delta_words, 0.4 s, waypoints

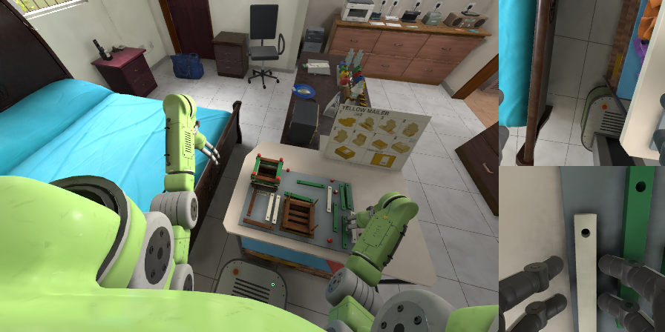R 463 751 197, 0 100 0, -96 0 28, 29, tips 19 -22 147, 18 22 147, -18 22 146, -18 -22 147. L -213 564 443, 0 100 0, 100 0 -9, 126, tips 18 74 147, 18 -74 147, -18 -74 147, -18 74 147. Base. Camera 778, 0 81 58, 100 0 0

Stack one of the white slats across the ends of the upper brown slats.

R left 1 down 3 tipaway 0 open 1t500500500i500500500m500501501r500500500 L right 0
